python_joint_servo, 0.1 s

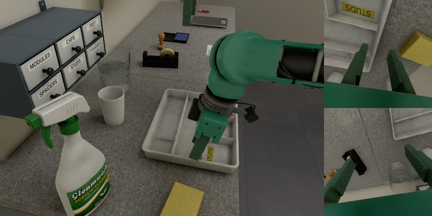R joints -8 -22 64 66 127 139 134, 442 -178 1133, 0 0 -100, 0 100 0, 104. L joints -9 -31 27 91 152 90 163, 359 186 939, 20 0 -98, 0 100 0, 39. Torso joints 555. Camera 353 587 1351, 17 -78 -60, -97 -23 2
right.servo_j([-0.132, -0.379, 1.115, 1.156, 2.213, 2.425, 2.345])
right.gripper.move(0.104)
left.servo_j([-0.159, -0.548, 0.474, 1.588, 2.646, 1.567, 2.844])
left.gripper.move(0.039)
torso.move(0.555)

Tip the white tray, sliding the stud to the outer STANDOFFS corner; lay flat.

left.servo_j([-0.151, -0.481, 0.420, 1.497, 2.687, 1.463, 2.879])
left.gripper.move(0.031)
